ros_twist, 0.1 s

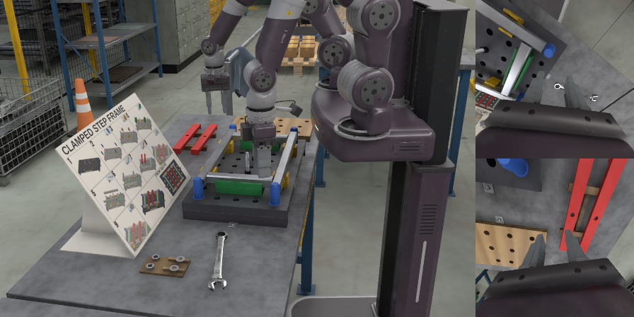R 442 -357 97, -2 0 -100, 99 13 -2, 41. L 299 223 140, 0 -2 -100, -20 98 -2, 41. Base. Camera 316 1304 643, 3 -91 -40, -100 -2 -3

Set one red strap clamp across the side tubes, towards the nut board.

right_twist: {linear: {x: 0.216, y: 0.028, z: -0.088}, angular: {x: 0.00, y: 0.01, z: -0.65}}
right_gripper: {position: 0.041}
left_twist: {linear: {x: -0.074, y: 0.165, z: 0.034}, angular: {x: -0.01, y: -0.01, z: 0.71}}
left_gripper: {position: 0.041}
cmd_vel: {linear: {x: 0.000, y: 0.000}, angular: {z: 0.00}}
